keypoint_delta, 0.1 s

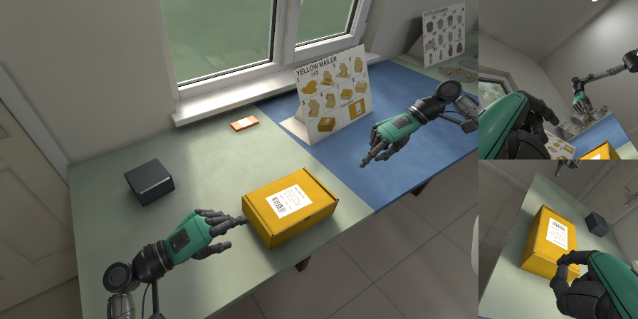R 394 511 513, -10 100 -2, -97 -10 -24, 0, tips 33 78 94, 29 110 122, 5 41 64, -10 37 59, -22 37 55. L -19 486 268, 73 54 42, -47 84 -26, 41, tips 15 -8 124, 14 -85 126, 6 -44 74, -10 -40 66, -22 -39 59. Base. Camera 679, -1 70 71, 100 2 0

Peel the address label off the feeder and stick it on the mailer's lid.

done
